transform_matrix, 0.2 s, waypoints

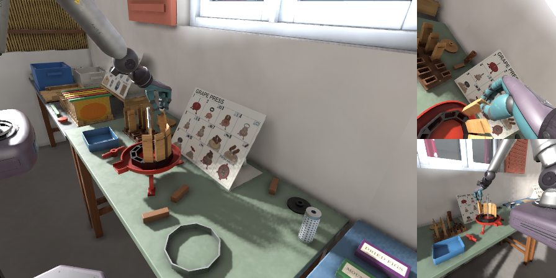R 559 62 234, 12 -12 -99, 93 35 7, 2, tips 15 38 124, 23 54 125, 6 54 125, -10 42 56, -22 41 51. Base. Camera 160 -727 569, 56 69 -46, 79 -61 5
matrix: -0.336 0.934 0.118 0.559 0.930 0.349 -0.117 0.062 -0.151 0.070 -0.986 0.234; gripper: 0.002; thumb: 0.015 0.038 0.124; index: 0.023 0.054 0.125; middle: 0.006 0.054 0.125; ring: -0.010 0.042 0.056; little: -0.022 0.041 0.051
base: 0.000 0.000 0.000

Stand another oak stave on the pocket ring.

matrix: -0.340 0.936 0.088 0.549 0.929 0.349 -0.120 0.055 -0.143 0.041 -0.989 0.224; gripper: 0.000; thumb: 0.018 0.059 0.115; index: 0.021 0.044 0.121; middle: 0.005 0.045 0.120; ring: -0.011 0.042 0.056; little: -0.021 0.041 0.052
